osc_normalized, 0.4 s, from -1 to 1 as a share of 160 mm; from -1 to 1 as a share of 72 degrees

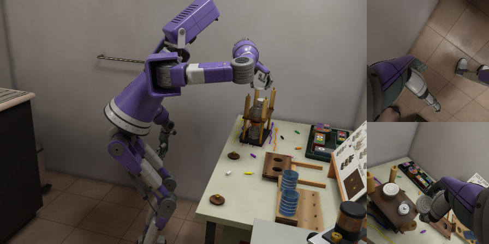R 530 20 1077, -1 0 -100, 98 -18 -1, 51, tips 15 13 124, 24 80 125, 6 79 125, -10 42 56. L 17 365 485, -53 -60 -59, -30 -52 80, 96, tips 15 12 123, 21 -106 124, 4 -106 125, -13 -107 122. Base. Camera 71 -1608 1512, 5 93 -37, 100 -3 5

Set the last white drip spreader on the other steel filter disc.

[0.104, 0.167, -0.370, 0.000, -0.006, -0.077, 0.24, 0.000, 0.000, 0.000, 0.000, 0.000, 0.000, 0.000, 0.000, 0.000, 0.000, 0.000, 0.000, 0.000, 0.000, 0.000, 0.000, 0.000, 0.000, -1.00, 0.000, 0.000, 0.000, 0.000, 0.000, 0.000, 0.000, 0.000, 0.000, 0.000, 0.000, 0.000, 0.000, 0.000, 0.000]
